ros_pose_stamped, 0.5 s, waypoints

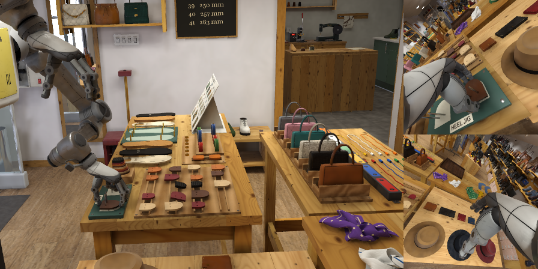R 528 -240 1338, 0 0 -100, 100 0 0, 104, tips 9 -10 133, 25 112 135, 7 113 135, -11 113 131. L 436 86 890, 0 0 -100, -97 -26 0, 58, tips 12 -13 134, 26 -88 136, 7 -87 135, -11 -46 60. Base. Camera 1045 -1108 1521, -22 93 -29, 97 22 -3
right_pose: {position: {x: 0.5279, y: -0.2402, z: 1.3377}, orientation: {x: -0.707, y: -0.707, z: 0.000, w: 0.001}}
right_gripper: {position: 0.1037}
right_thumb: {thumb_x: 0.0088, thumb_y: -0.0100, thumb_z: 0.1331}
right_index: {index_x: 0.0249, index_y: 0.1122, index_z: 0.1349}
right_middle: {middle_x: 0.0065, middle_y: 0.1127, middle_z: 0.1353}
right_ring: {ring_x: -0.0114, ring_y: 0.1131, ring_z: 0.1313}
left_pose: {position: {x: 0.4359, y: 0.0855, z: 0.8901}, orientation: {x: 0.794, y: -0.608, z: 0.000, w: 0.002}}
left_gripper: {position: 0.0581}
left_thumb: {thumb_x: 0.0125, thumb_y: -0.0133, thumb_z: 0.1338}
left_index: {index_x: 0.0262, index_y: -0.0880, index_z: 0.1356}
left_middle: {middle_x: 0.0066, middle_y: -0.0873, middle_z: 0.1353}
left_ring: {ring_x: -0.0112, ring_y: -0.0465, ring_z: 0.0600}
base: {forward: 0.0000, left: 0.0000, turn_left: 0.000}

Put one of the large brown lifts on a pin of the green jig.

right_pose: {position: {x: 0.5281, y: -0.2402, z: 1.3376}, orientation: {x: -0.707, y: -0.707, z: 0.001, w: 0.001}}
left_pose: {position: {x: 0.4360, y: 0.0858, z: 0.8906}, orientation: {x: 0.794, y: -0.608, z: 0.000, w: 0.002}}
left_gripper: {position: 0.0616}
left_thumb: {thumb_x: 0.0125, thumb_y: -0.0121, thumb_z: 0.1338}
left_index: {index_x: 0.0262, index_y: -0.0900, index_z: 0.1357}
left_middle: {middle_x: 0.0066, middle_y: -0.0894, middle_z: 0.1355}
left_ring: {ring_x: -0.0112, ring_y: -0.0460, ring_z: 0.0602}
base: {forward: 0.0001, left: -0.0002, turn_left: 0.000}
